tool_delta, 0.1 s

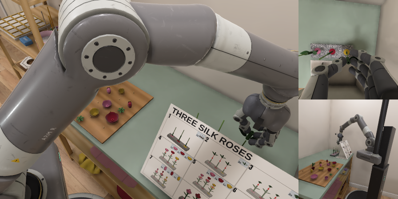R 348 549 371, 16 98 12, 78 -5 -62, 9, tips 0 -17 175, 30 14 178, 0 15 178, -30 13 177. Camera 764, 2 74 67, 100 -3 0

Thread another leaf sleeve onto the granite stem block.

R499500505500500500491t500502499i500501500m500498499r500500500
